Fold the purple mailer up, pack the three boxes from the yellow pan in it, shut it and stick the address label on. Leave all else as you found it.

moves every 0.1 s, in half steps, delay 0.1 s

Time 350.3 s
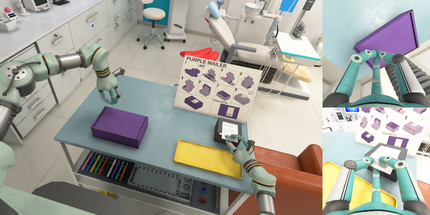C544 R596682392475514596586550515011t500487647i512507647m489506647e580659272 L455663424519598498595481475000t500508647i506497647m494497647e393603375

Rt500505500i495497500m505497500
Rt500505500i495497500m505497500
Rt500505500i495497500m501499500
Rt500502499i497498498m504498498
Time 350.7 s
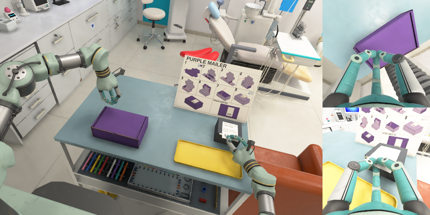C544 R596682392475514596586550515002t500492647i507504648m491505648e580659272 L455663424519598498595481475000t500508647i506497647m494497647e393603375

R498498499t500508495i490494493m512493492
Rt500513491i483490487m520489486
Rt500516490i481489485m522487484
Rt500513492i484491488m519489487
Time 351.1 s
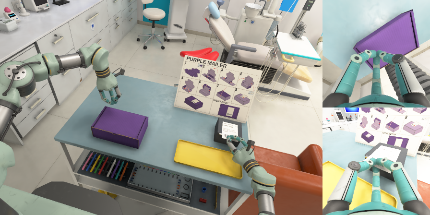C544 R596682392475514596586550515000t500493646i505503646m493504647e580659273 L455663424519598498595481475000t500508647i506497647m494497647e393603375

R497496496t500510494i487493491m515492490
Rm516492490e496514507
R497498496m516491490
Rt500511494i486492491
Ri486492490m517491489
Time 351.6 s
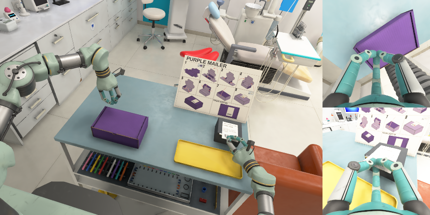C544 R596682392475514596586550515000t500493646i505503646m493503647e579661273 L455663424519598498595481475000t500508647i506497647m494497647e393603375

R497498496
Rt500513493i484491489m518490488 Lm504503497
Rt500514492i482490487m520489486
R497498496t500515491m521489485
